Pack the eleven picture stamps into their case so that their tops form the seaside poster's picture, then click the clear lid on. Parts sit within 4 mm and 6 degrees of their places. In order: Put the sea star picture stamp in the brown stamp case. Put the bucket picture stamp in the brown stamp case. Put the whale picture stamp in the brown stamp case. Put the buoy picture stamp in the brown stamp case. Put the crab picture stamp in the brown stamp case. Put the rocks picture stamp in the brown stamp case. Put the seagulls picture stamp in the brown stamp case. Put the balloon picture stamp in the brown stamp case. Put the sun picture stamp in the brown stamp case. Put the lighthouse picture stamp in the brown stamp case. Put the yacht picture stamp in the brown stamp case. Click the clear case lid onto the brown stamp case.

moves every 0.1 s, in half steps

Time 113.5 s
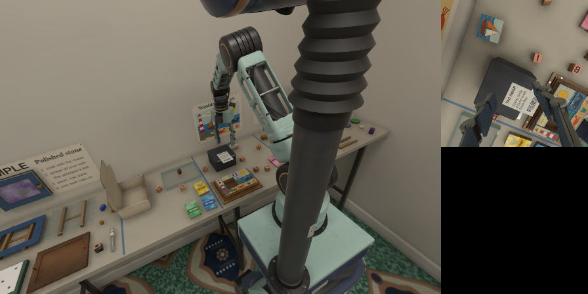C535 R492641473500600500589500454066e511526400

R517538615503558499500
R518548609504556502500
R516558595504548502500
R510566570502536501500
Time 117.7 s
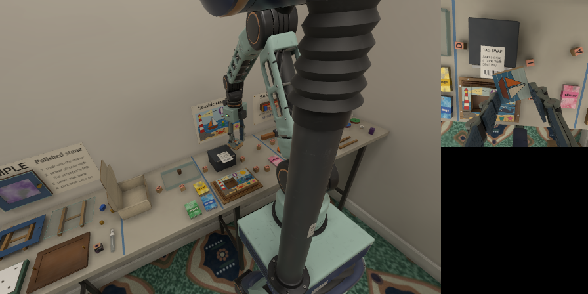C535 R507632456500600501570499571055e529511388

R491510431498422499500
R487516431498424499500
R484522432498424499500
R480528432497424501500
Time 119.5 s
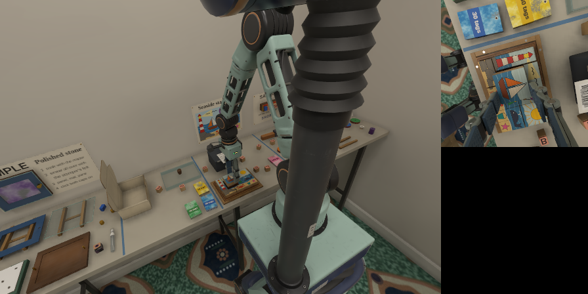C535 R498657425500600500456500590055e527512389

R499512502
R499510502501502503500
R500510500
R501512498500500500500
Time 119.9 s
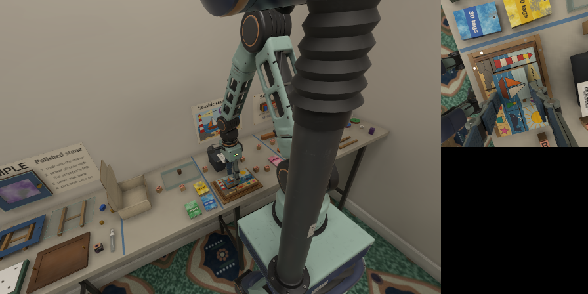C535 R498660425499600501457499590055e526513391

R500512500
R500510500
R500510500
R500510500
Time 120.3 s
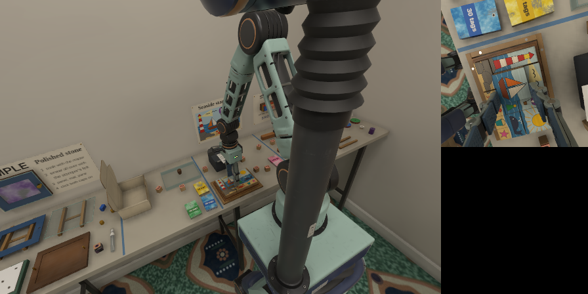C535 R498662425499600500457499590055e525515392

R500512500
R500510500
hold
hold
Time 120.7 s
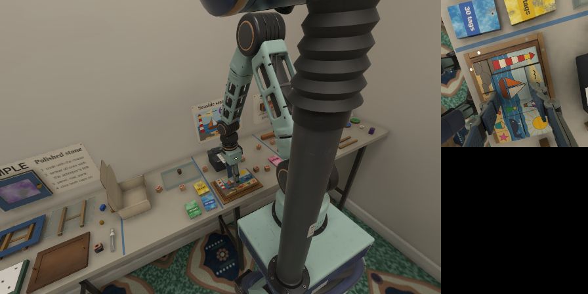C535 R498664425499600500457499590055e524516394

R500500500500500500510
R500500500500500500507
hold
hold
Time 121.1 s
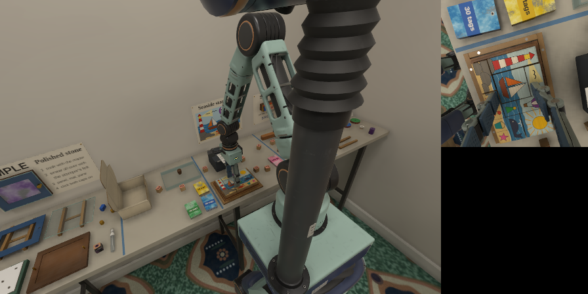C535 R498664425499600500457499590062e524516394

hold
R501490498
R500478500
R487466498
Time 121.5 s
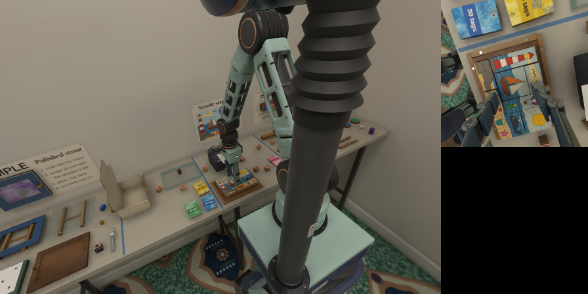C535 R498661425499600500457499590062e525514392

R466458497500500500491
R434458494
R407462494500500500477
R390470502
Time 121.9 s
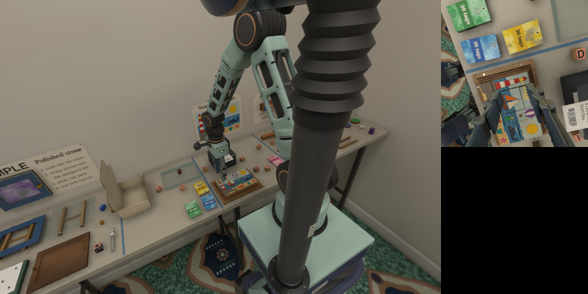C535 R482652424499600501457499590040e522512387

R384478510500500500488
R381484520
R383490529
R390494542
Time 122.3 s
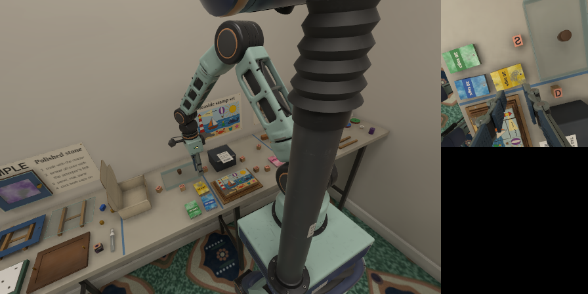C535 R456649429500600500457500590033e511518390

R393500554
R400508562
R404514569
R421520566502502501500
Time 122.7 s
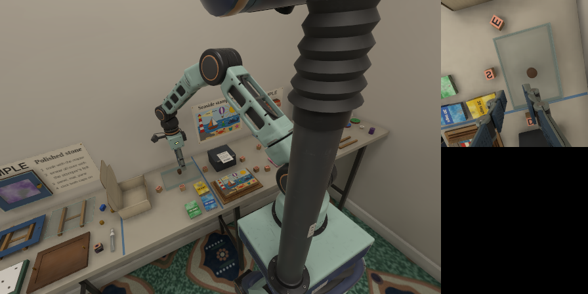C535 R435650443500600500457500590033e498533398

R445528553
R467526535
R485520517
R496510505501500503500
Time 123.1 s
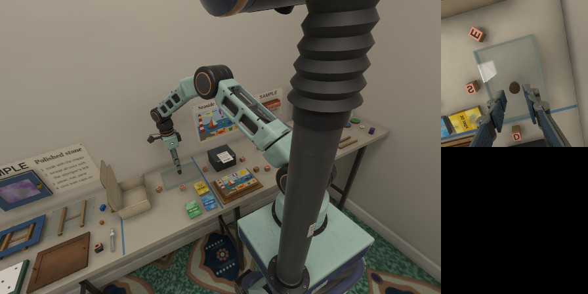C535 R429656449500600500458500591033e492544403

hold
R502500501
hold
hold
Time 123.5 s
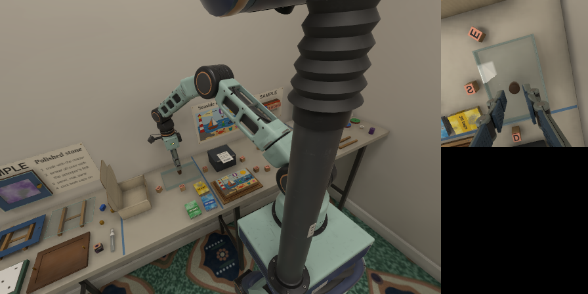C535 R429656449500600500458500591033e492544403

R500510500
R498522499
R498534499
R500538500
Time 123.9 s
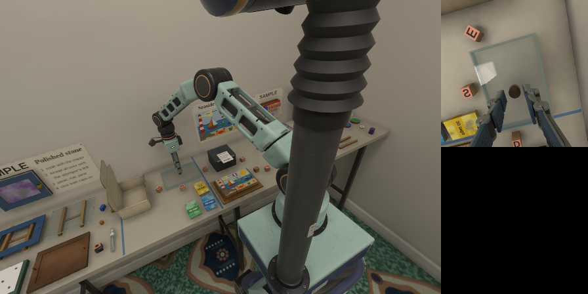C535 R429660449500600500458500591033e491546404

R502534501
R502526501
R500516500
hold
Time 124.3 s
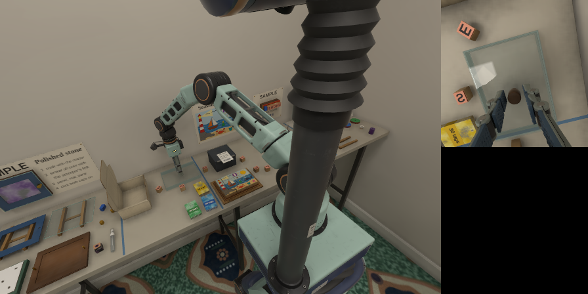C535 R429666449500600500458500591033e490549405

hold
R500500500500500500478
hold
hold
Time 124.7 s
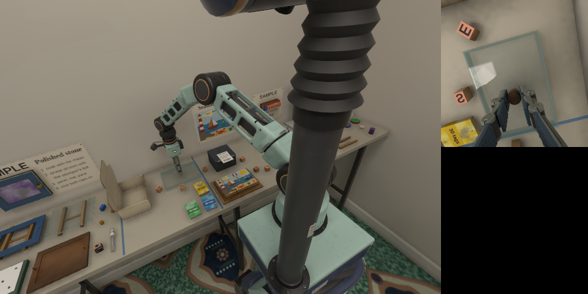C535 R429666449500600500458500591021e490549405

hold
hold
hold
R500480500
R501458498
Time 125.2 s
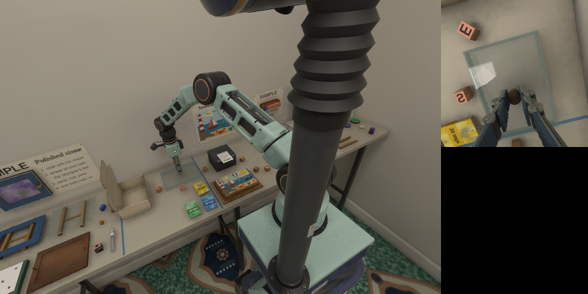C535 R429665449500600500458500591021e490548405

R503442486
R506442465
R514452427
R525462394e517420437
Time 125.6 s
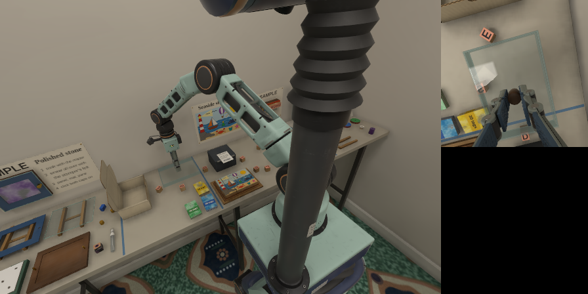C535 R431653441499600500458499591021e494537399

R535474379e521422430
R544480379
R556484385
R571486397499498497500
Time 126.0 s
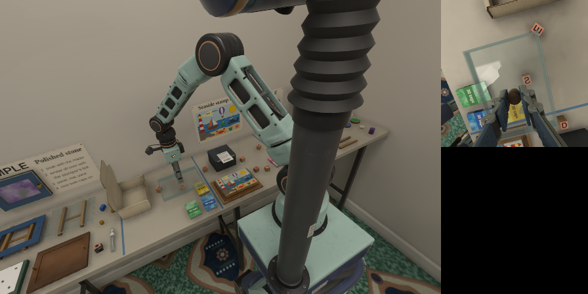C535 R440649415499600501458499591021e500521384

R592492416
R609494442
R621500479
R624504514
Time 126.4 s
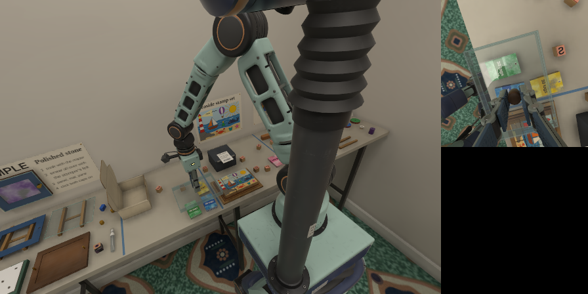C535 R459647402499600502457498590021e513510375

R619508543
R614512563
R604516573
R596520576
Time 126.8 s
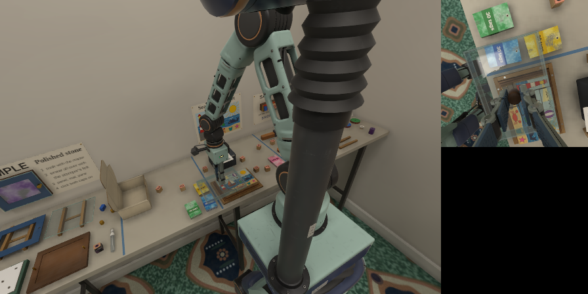C535 R484650412500600500457499590021e524508379

R579522570
R558522555
R534520535
R516516517
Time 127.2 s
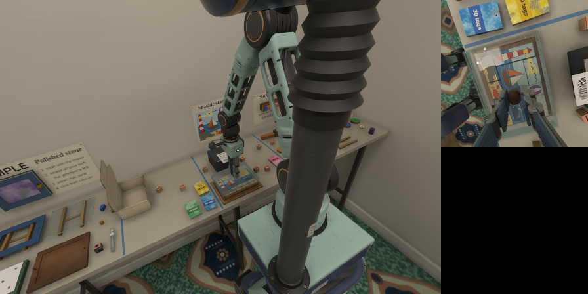C535 R500655426500600500457500590021e528511387

hold
R499502502
hold
hold
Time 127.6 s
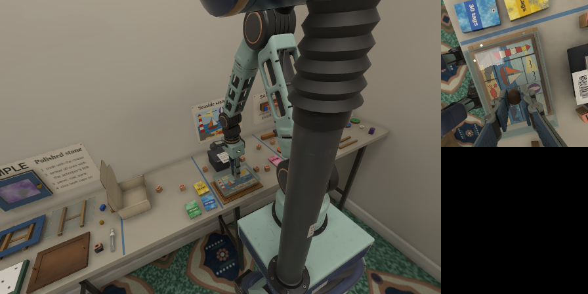C535 R501656426500600501457499590021e528511388

R500510500
R500520500
R500522500
R500518500
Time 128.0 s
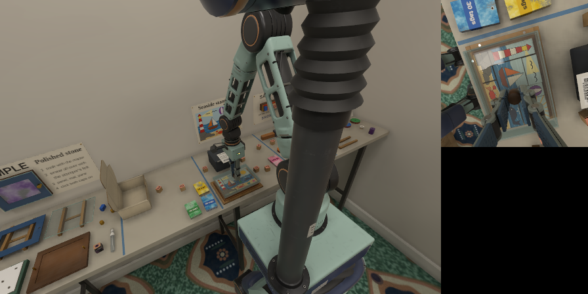C535 R501660427500600501457499590021e526513391

R500516500
R500514500
hold
hold
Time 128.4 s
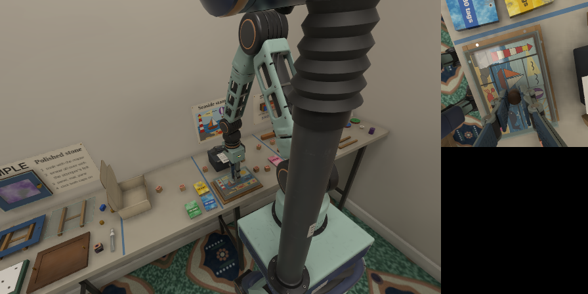C535 R501663427500600501457499590021e525515393

hold
R500506500
R500510500
R501516498
R501520498
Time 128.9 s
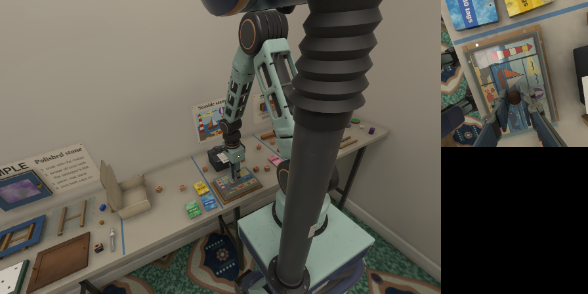C535 R501663427500600501457499590021e525515393

R501526498
R501530498
hold
hold
